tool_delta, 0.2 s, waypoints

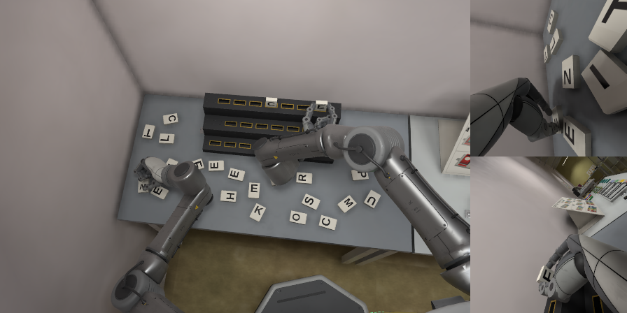R 197 1076 556, 12 1 99, 99 -1 -12, 16, tips 15 29 134, 17 73 135, 7 49 68, -11 46 60. L -367 1211 370, -64 70 -32, 48 4 -87, 7, tips 16 -34 135, 17 -67 136, 7 -47 80, -10 -43 71. Base. Camera 2088, -5 94 35, 100 6 0

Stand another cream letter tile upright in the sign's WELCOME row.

R500500500500500500484t500520494i503480494m500499501r500499501 L516491488500501500496t500497500i500500500m500500500r500500500 B500500500
